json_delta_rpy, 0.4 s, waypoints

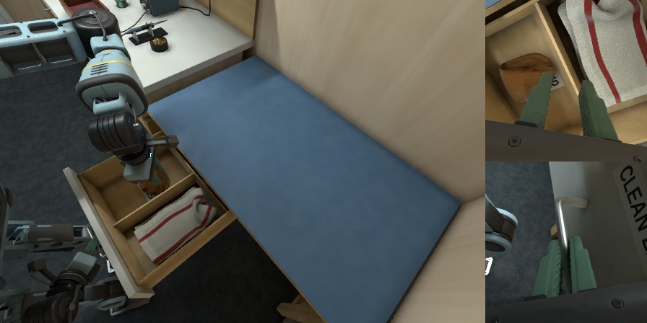R 165 -11 720, 18 81 -55, 74 26 62, 10. L 404 55 878, 12 5 -99, -32 -94 -9, 29. Base. Camera 487 -290 1426, 24 47 -85, 93 -37 6

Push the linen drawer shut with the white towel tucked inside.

{"right": {"position": {"x": -4.8, "y": 0.5, "z": 0.7}, "rotation": {"roll": 0.6, "pitch": 0.7, "yaw": -0.2}, "grip": 0.00}, "left": {"position": {"x": 44.3, "y": -53.8, "z": -67.4}, "rotation": {"roll": -4.5, "pitch": -5.0, "yaw": 28.1}, "grip": 0.14}, "base": {"forward": 0.0, "left": 0.1, "turn_left": 0.0}}
